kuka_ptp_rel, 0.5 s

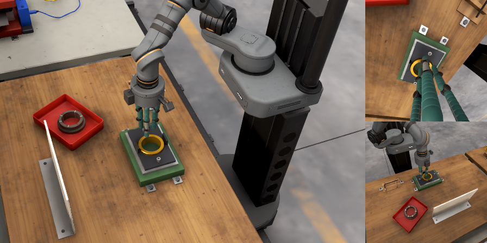R joints 57 -91 36 90 -17 63 40, 481 97 103, 0 0 -100, -38 -92 0, 32. Torso joints 781. Base. Camera 820 1041 1209, -30 -61 -73, -92 38 6

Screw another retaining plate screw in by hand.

PTP_REL {A1 -5.76, A2 2.94, A3 -0.63, A4 0.92, A5 -0.04, A6 -0.56, A7 -44.18}
SET_torso({t1 -1.1})
